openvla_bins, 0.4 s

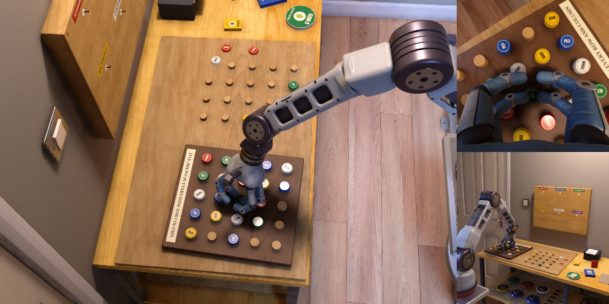R 16 130 1434, -26 76 59, -78 -53 35, 13, tips 18 -16 131, 18 13 131, -18 14 131, -18 -14 131. Base. Camera 1370, -6 -48 -88

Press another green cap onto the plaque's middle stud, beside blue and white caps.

129 137 145 128 128 128 0 128 132 128 128 123 128 128 126 128 128 130 128 128 128 128
